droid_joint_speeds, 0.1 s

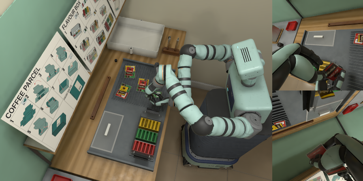R joints 121 18 -99 94 78 -125 53, 583 27 229, 68 -73 4, 68 62 -40, 0, tips 13 32 104, 16 42 105, 4 43 105. L joints 125 46 -82 79 133 -114 136, 587 61 299, -19 -30 -94, -75 -56 33, 16, tips 12 -25 104, 17 -53 105, 4 -54 105. Torso joints 154. Base. Camera 655 699 1343, 1 -52 -85, -100 -7 2

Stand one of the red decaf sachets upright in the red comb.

[0.00, 0.00, 0.00, 0.01, 0.01, -0.01, 0.01, 1.00, 0.000, 0.000, 0.000, 0.000, 0.000, 0.000, 0.000, 0.000, 0.000, -0.09, -0.02, -0.03, 0.17, -0.13, 0.14, 0.10, 0.89, 0.001, -0.018, 0.000, 0.000, 0.019, 0.000, 0.000, 0.019, 0.000, 0.000, 0.000, 0.000, 0.00]
